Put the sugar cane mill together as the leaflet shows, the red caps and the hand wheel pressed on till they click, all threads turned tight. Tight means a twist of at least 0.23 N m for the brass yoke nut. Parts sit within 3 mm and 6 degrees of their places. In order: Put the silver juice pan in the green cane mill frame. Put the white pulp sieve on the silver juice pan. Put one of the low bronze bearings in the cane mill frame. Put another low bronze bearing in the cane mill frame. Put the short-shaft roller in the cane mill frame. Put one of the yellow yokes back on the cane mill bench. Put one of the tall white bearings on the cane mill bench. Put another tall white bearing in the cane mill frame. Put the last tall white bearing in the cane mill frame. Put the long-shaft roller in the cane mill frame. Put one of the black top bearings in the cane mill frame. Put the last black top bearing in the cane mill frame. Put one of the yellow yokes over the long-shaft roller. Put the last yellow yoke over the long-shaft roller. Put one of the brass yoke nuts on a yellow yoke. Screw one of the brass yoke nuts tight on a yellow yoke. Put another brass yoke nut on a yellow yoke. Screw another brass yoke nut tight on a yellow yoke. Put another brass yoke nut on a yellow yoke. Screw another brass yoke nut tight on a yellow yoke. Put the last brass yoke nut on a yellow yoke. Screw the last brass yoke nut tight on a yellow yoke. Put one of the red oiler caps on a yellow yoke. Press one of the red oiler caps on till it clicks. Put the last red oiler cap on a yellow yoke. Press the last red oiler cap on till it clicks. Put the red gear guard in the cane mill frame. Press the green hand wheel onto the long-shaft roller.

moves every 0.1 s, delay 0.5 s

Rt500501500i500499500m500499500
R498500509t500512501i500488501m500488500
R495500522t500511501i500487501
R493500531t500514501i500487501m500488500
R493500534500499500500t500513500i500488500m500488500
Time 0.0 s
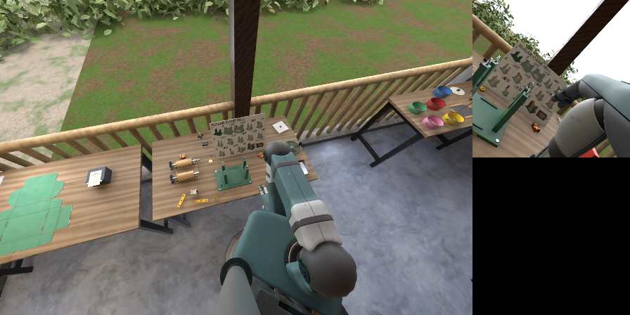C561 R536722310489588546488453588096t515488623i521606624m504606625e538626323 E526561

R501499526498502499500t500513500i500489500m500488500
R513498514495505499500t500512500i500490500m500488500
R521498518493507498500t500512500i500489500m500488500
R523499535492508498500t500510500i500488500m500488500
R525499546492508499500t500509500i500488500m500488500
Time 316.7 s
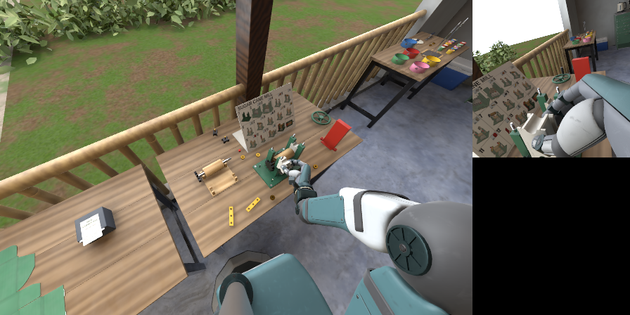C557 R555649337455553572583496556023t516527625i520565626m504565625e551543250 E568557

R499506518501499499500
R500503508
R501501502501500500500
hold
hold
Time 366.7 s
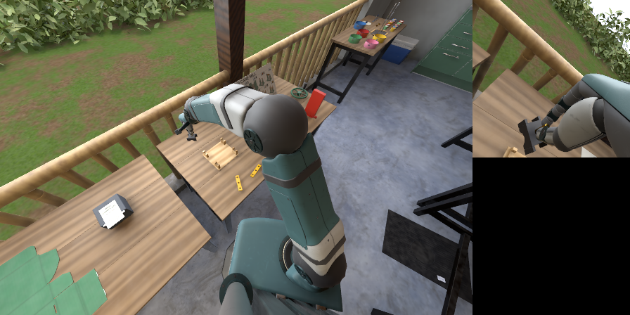C557 R449643377500600500440500580000t516538624i516556626m506545562e516548295 E512557

R548497528501509500500
R549497526500509500500
R551498524500509500500
R551498522501509500500
R551497521501509500500
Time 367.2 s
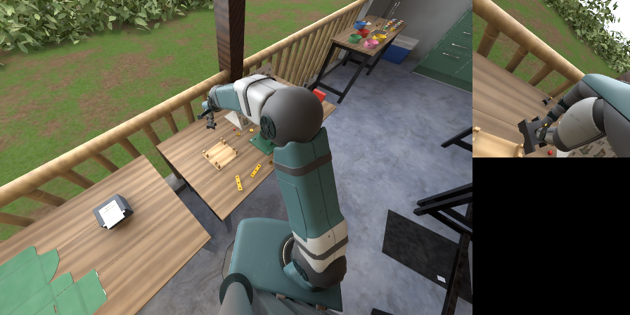C557 R472641395500600501454499589000t516538624i516556626m506545562e524549300 E512557

R552497519501509500500
R553499518500509500500
R553500518500509499500
R552501519501508499500
R551502520501508500500
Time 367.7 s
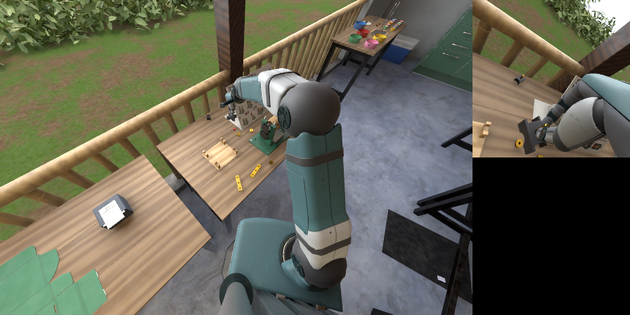C557 R497640408500600502470498595000t516538624i516556626m506545562e532549305 E512557

R551505521501508500500
R550507523500508500500
R549509524500508500500
R548510526501507500500
R547512526501506499500
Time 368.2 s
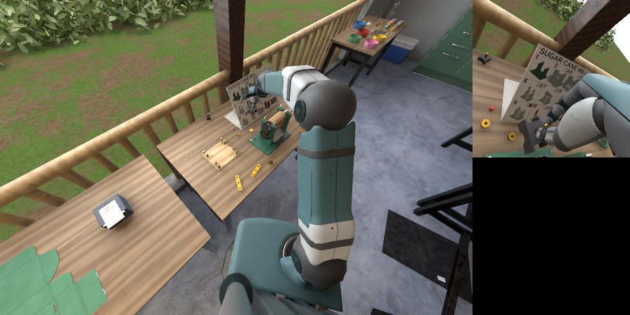C557 R522640417501600502485498599000t516538624i516556626m506545562e542551309 E512557

R546512525501506499500
R545512523501506500500
R543511521501506500500
R534508516501505500500
R524506510501503500500
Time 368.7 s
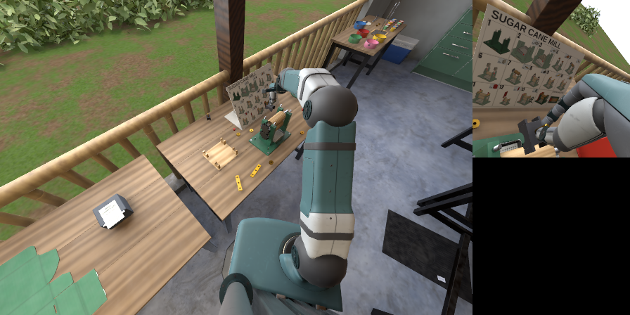C557 R548643429501600502500498600000t516538624i516556626m506545562e551561318 E512557

R512502504
R505500501
hold
R500500500500500500500
Rt501509497i502490496
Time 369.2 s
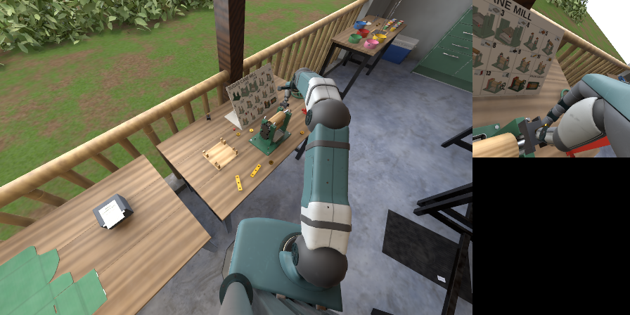C557 R572650443502600503512497599000t516538624i516556626m506545562e559576327 E512557

R500501500
R500509500
R500517499499499499500
R499520499
R499518500
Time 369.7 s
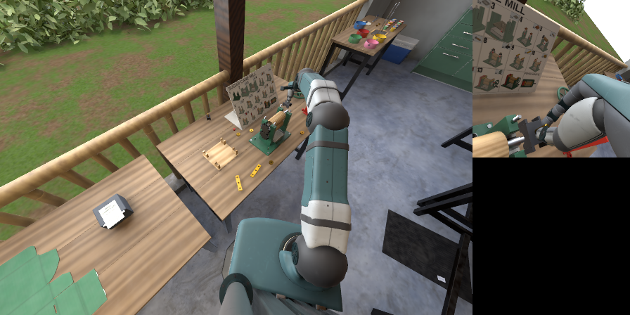C557 R575650444503600504513496599000t516538624i516556626m506545562e561579328 E512557

R500513500
R500509500
R501508500
R500510500
R500511500
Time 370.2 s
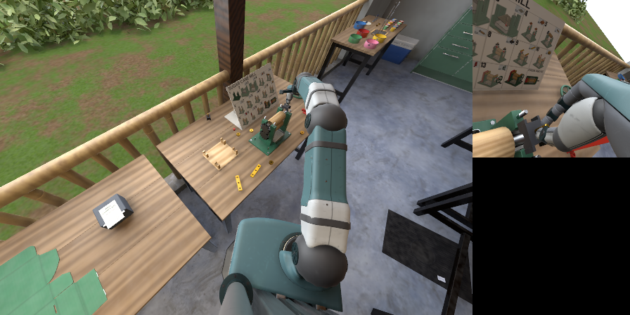C557 R575656444503600503512497599000t516538624i517556625m506545562e561581329 E512557

R500511500
R500507499
hold
R500501500
hold
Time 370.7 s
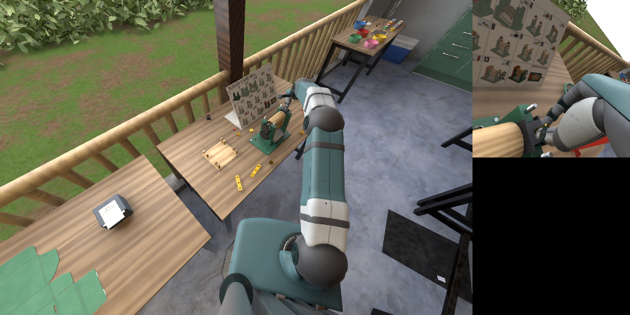C557 R575662444503600503512497599000t516538624i517556625m506545562e561584330 E512557

hold
hold
hold
hold
Ri500491497
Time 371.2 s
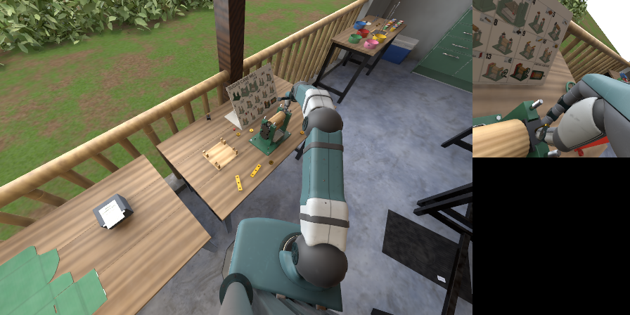C557 R575665444503600503512497599000t516538624i517556625m506545562e561585331 E512557

Rt501504499i500496499
Rt500499500i500501500
Rt500497500i501502500
Rt500495500i500504500
Rt500492500i499508500m500500502
Ri499506500m500499507
Rt500496500i499504500m500499505
Ri499501500m500499507
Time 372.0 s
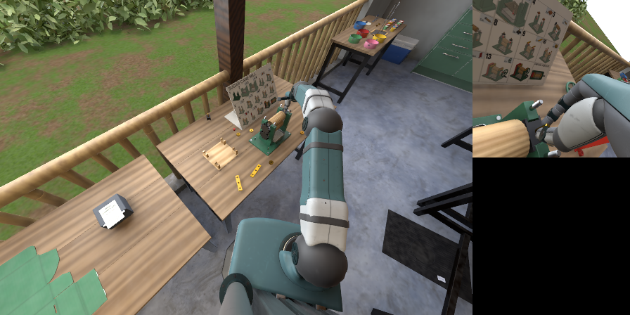C557 R575665444503600503512497599000t516537624i517557626m506545562e561585331 E512557

R500492500m500500505
R500481499m500500505
R499470498m500500502
R497461498500499500500m500500502
R484465494500495498500
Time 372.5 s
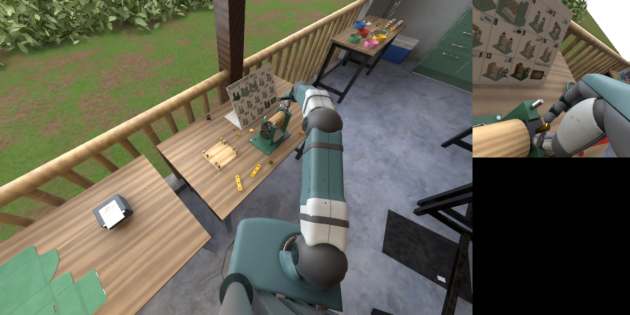C557 R575666444503600503512497599009t516529624i516564625m506544566e561585331 E512557

R467477488500490496500
R456489482500486494500
R453498479500485493500
R452502477500484493500
R452503475500484493500
